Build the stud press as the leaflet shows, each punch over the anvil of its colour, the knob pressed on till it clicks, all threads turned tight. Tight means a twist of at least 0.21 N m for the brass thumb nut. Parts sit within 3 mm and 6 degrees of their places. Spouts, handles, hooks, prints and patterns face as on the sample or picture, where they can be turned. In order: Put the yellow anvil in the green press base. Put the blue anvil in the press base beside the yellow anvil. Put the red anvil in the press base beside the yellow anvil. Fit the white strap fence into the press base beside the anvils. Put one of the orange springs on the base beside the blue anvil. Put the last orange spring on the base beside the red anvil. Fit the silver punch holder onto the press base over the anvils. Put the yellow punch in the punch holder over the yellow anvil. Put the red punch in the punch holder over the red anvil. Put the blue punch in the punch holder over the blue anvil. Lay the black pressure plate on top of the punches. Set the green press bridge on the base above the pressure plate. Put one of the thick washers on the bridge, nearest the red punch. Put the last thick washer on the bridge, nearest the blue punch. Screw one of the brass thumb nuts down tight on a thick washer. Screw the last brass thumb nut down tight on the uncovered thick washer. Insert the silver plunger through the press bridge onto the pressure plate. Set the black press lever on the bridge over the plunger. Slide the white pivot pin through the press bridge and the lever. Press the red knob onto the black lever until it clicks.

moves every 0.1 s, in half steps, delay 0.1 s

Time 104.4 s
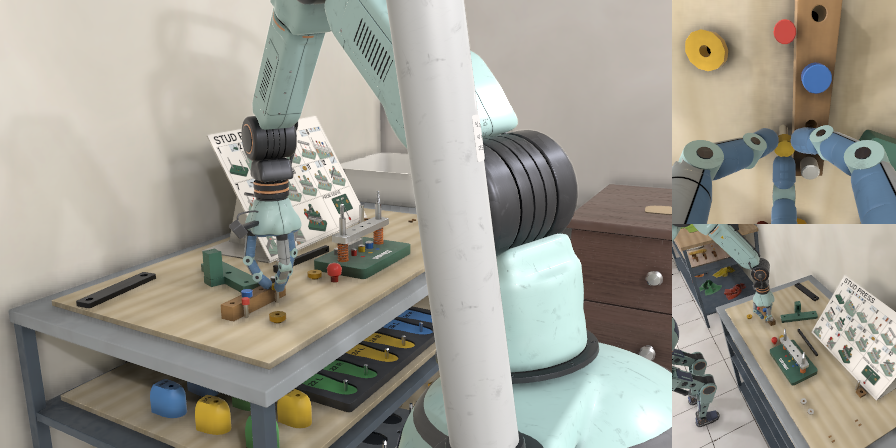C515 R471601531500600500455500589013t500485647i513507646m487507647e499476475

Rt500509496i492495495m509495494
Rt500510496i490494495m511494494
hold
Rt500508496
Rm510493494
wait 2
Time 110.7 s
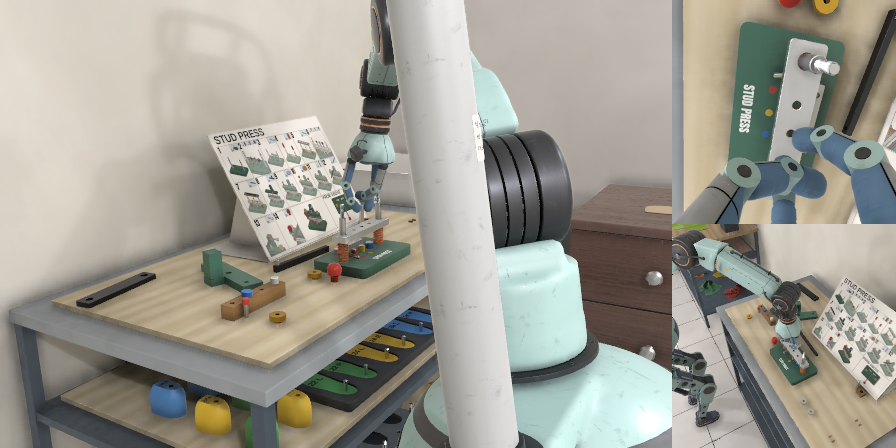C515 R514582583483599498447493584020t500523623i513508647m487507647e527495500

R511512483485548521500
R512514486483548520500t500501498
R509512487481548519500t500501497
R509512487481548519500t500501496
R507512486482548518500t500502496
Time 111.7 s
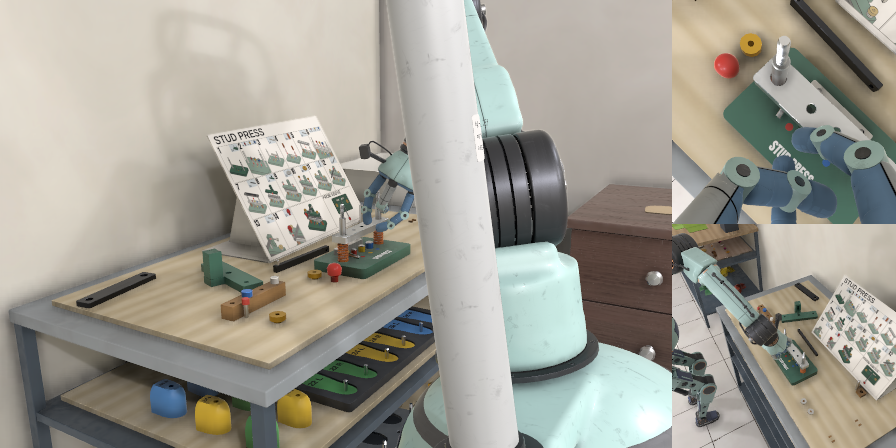C515 R518589575445584499538526589023t500528609i513508647m487507647e539493500

R505514489477546515500t500501497
R504514488478546516500t500500498
R504514488476548517500t500500498
R501514489476546517500t500500497
R500516491476546517500t500500496
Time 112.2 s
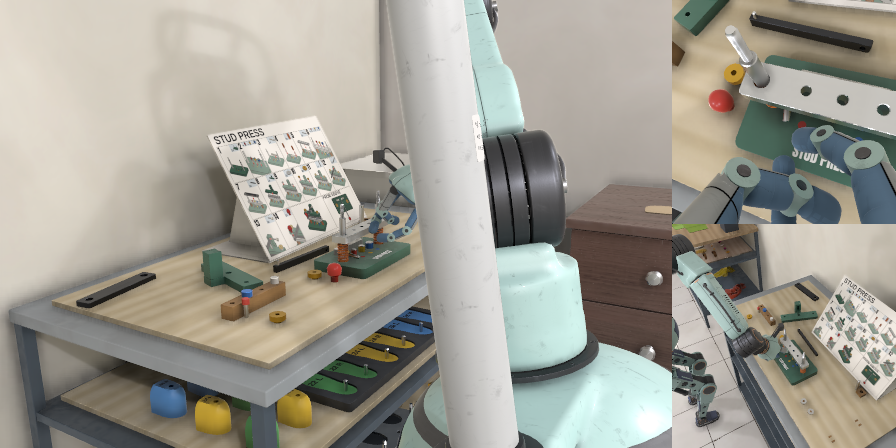C515 R518592572434575508565551556024t500528604i513508647m487507647e542492499

R500516491475546514500t500500498
R496516491474546516500
R492516494474544516500t500500499
R490516497474544516500
R487514498474544516500
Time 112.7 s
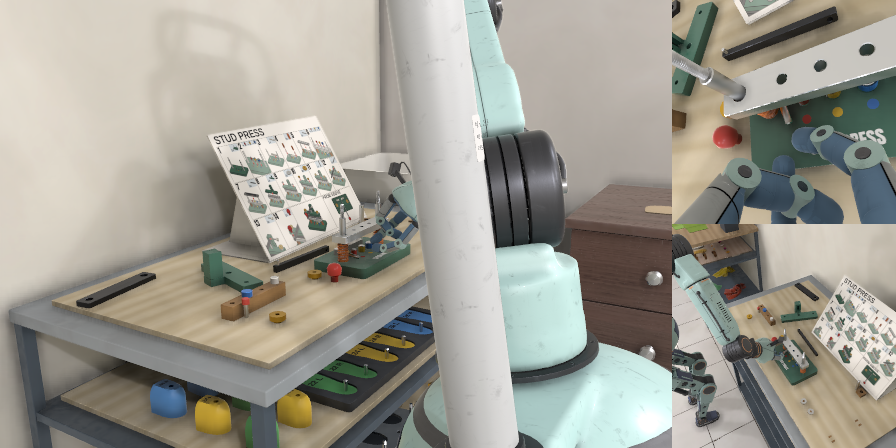C515 R516597571430568520571570510024t500528602i513508647m487507647e543491499

R484514501475544514500t500500501
R482510504477542515500
R483508507479536514500
R482506509486526509500
R485504508493514505500t500500498
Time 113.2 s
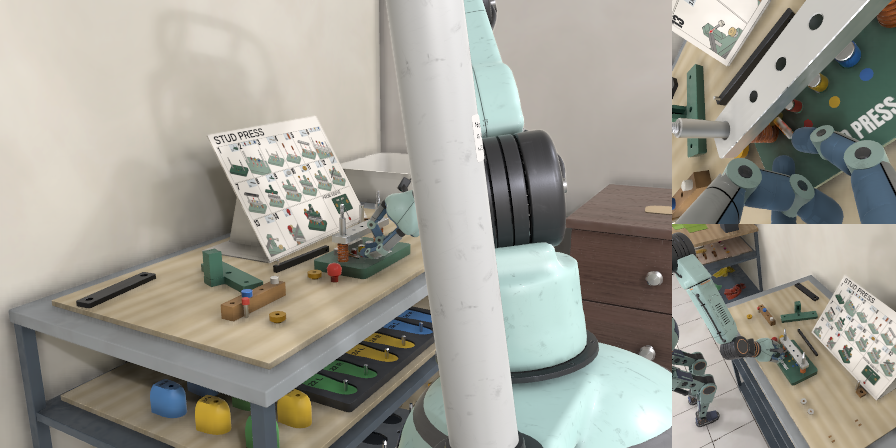C515 R511599573430565531560576475024t500528603i513508647m487507647e540491499

R491502504496506503500t500500498
hold
Rt500500501
hold
R498502499
R495506502
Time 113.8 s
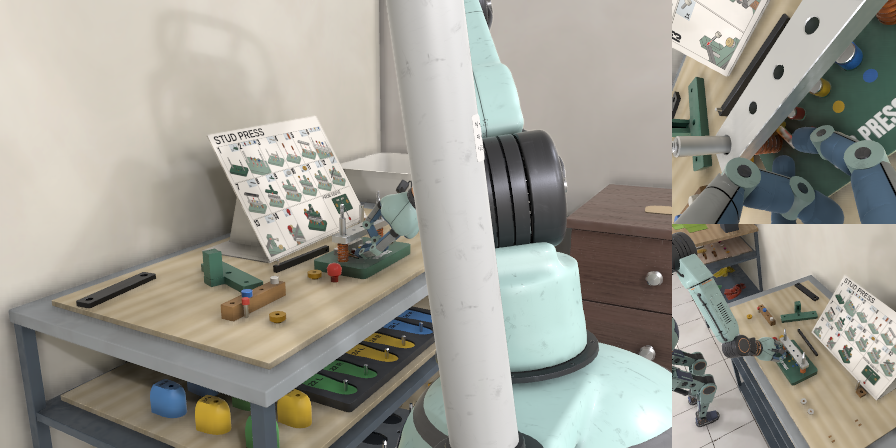C515 R510599573430564531559576473024t500528602i513508647m487507647e539491499

R488512505
R487512504
R489510503
hold
Ri500500499
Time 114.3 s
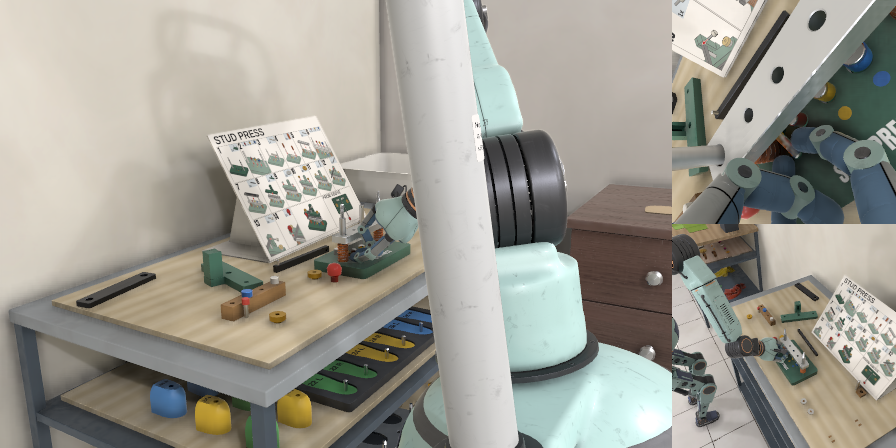C515 R508602574430564531559576473023t500529602i513507646m487507646e538493500

Ri500501499m500501500
Ri500502499
R500502500i500501500
R500504500i501501501m499502501
Rt500500499i501501502m499503501
R500504500i500501502m499504502
Rt500500501i500502502m499505502
Rt500500501i501504502m498506502
Ri502505502m498508502
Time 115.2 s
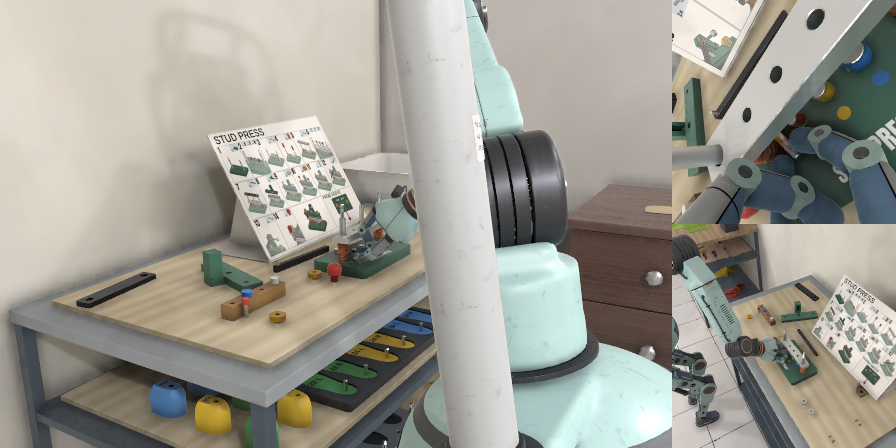C515 R508602574430564531559577474022t500528602i512506647m487507647e538493501

Rt500499498i488495494m512497495
Ri488495494m513496494
Rt500499498m511496495
Rt500500499i493500497m507499496
Rm505501498
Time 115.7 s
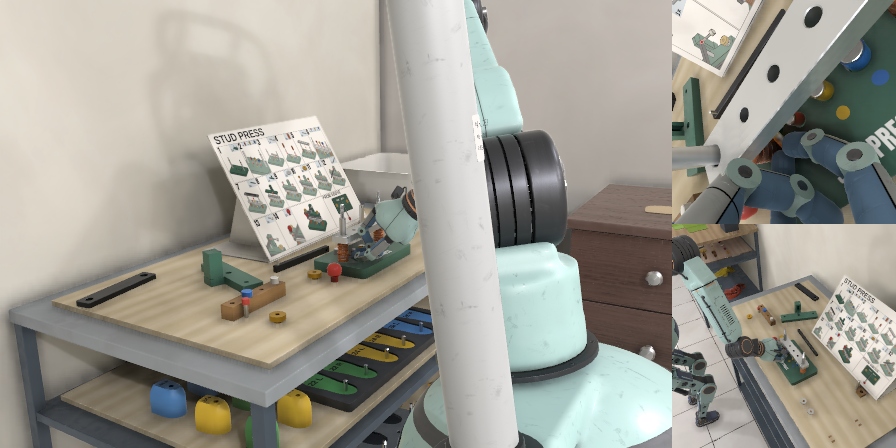C515 R508602574430564531559576473013t500528600i507503644m493504644e538494501

Rt500501501m505502498
Ri494501498
hold
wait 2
R508500497
R516500495
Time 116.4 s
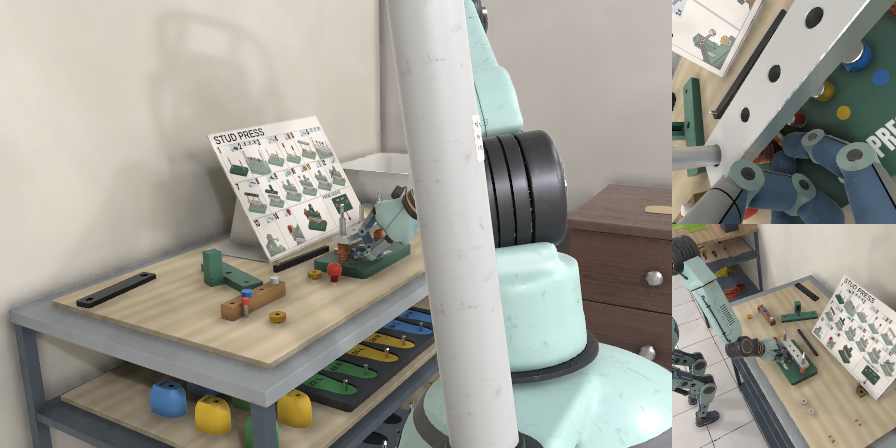C515 R508602574430564531559576474014t500529601i507503645m492504644e539493501

R519500494
R516502495
R509502496
hold
hold
